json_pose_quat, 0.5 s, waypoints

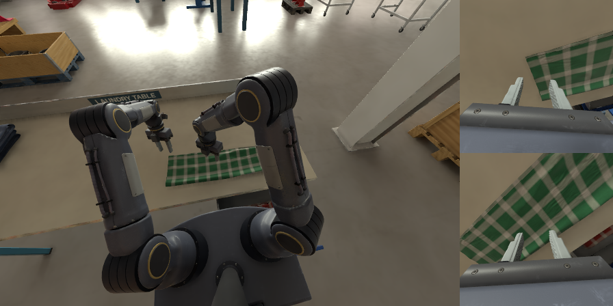R 439 -6 929, -2 -2 -100, -62 -79 3, 46. L 543 223 907, -30 1 -95, -40 -91 12, 47. Base. Head -12 57. Camera 42 -13 1569, 53 -11 -84, -20 -98 0
{"right": {"position": [0.439, -0.006, 0.929], "rotation": [0.012, 0.945, -0.326, -0.006], "gripper": 0.046}, "left": {"position": [0.543, 0.223, 0.907], "rotation": [0.028, 0.966, -0.211, -0.149], "gripper": 0.047}, "base": [0.000, 0.000, 0.000], "head": [-0.202, 1.002]}

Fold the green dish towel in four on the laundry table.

{"right": {"position": [0.407, 0.183, 0.894], "rotation": [0.021, 0.995, -0.051, 0.087]}, "left": {"position": [0.535, 0.225, 0.880], "rotation": [0.018, 0.992, -0.045, -0.117]}}
